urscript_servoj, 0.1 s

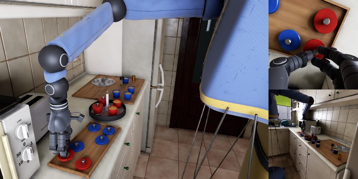R joints 87 -11 -113 83 -67 -1 74, 625 306 955, 0 0 -100, -36 93 0, 1, tips 0 -11 175, 15 18 178, -15 5 174. Torso joints 913. Base. Camera 155 760 1462, 35 -86 -38, -92 -39 4
servoj([1.5238, -0.1965, -1.9681, 1.4475, -1.1774, -0.0092, 1.2877])
rq_move(254)
set_thumb([0.000, -0.011, 0.175])
set_index([0.015, 0.018, 0.178])
set_middle([-0.015, 0.005, 0.174])
set_torso([0.913])
set_base([0.000, 0.000, 0.0000])

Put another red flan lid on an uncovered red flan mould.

servoj([1.5569, -0.1244, -1.9508, 1.5417, -1.1902, -0.0120, 1.3635])
rq_move(255)
set_thumb([0.000, -0.002, 0.172])
set_index([0.015, 0.005, 0.174])
set_base([0.000, 0.000, 0.0003])
